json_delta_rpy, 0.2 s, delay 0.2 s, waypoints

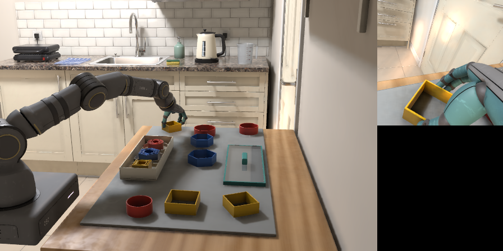R 401 584 35, -27 32 -91, 76 64 0, 54, tips 13 6 104, 18 72 105, 3 72 105. Base. Camera 663 -945 487, -12 95 -28, 99 12 -1

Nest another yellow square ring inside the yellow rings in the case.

{"arm": {"position": {"x": -0.1, "y": 0.0, "z": 12.1}, "grip": 0.47, "thumb": {"thumb_x": 0.5, "thumb_y": 8.6, "thumb_z": 0.0}, "index": {"index_x": 0.0, "index_y": -4.7, "index_z": 0.0}, "middle": {"middle_x": 0.0, "middle_y": -2.7, "middle_z": 0.0}}}
